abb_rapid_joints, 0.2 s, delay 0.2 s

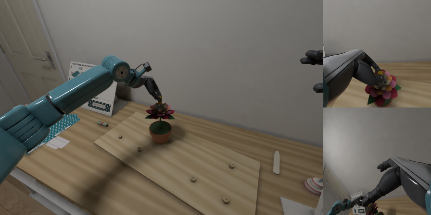R joints 39 43 7 126 75 -50 76, 502 -210 457, 26 97 -3, 94 -24 23, 96, tips 15 -12 123, 21 106 124, 4 106 125. L joints 86 35 -61 76 66 -60 59, 688 149 255, 9 -57 -82, -99 -17 1, 6, tips 15 -31 124, 16 -59 126, 7 -45 63. Torso joints 274. Base. Camera 168 20 549, 82 19 -54, 22 -97 0
T_ROB_R: MoveAbsJ [38.9,42.8,6.7,125.7,74.5,-49.5,76.1], vmax, fine, tool0;
T_ROB_R: g_MoveTo 96.0;
T_ROB_R: Set_thumb [15.0,-11.9,123.1];
T_ROB_R: Set_index [21.2,105.6,124.3];
T_ROB_R: Set_middle [4.0,106.2,125.3];
T_ROB_L: MoveAbsJ [86.0,34.5,-60.9,76.3,66.5,-59.8,59.4], vmax, fine, tool0;
T_ROB_L: g_MoveTo 5.6;
T_ROB_L: Set_thumb [15.0,-31.2,124.0];
T_ROB_L: Set_index [15.7,-58.6,125.7];
T_ROB_L: Set_middle [6.5,-45.1,62.7];
Set_torso [274.3];
Set_base [0.0,0.0,0.0];

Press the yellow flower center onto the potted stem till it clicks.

T_ROB_L: MoveAbsJ [85.5,34.6,-61.0,76.6,66.0,-59.4,59.7], vmax, fine, tool0;
T_ROB_L: g_MoveTo 0.0;
T_ROB_L: Set_thumb [16.2,-43.8,120.2];
T_ROB_L: Set_index [17.8,-45.7,120.4];
T_ROB_L: Set_middle [6.5,-45.1,62.6];
Set_base [0.0,0.1,0.0];
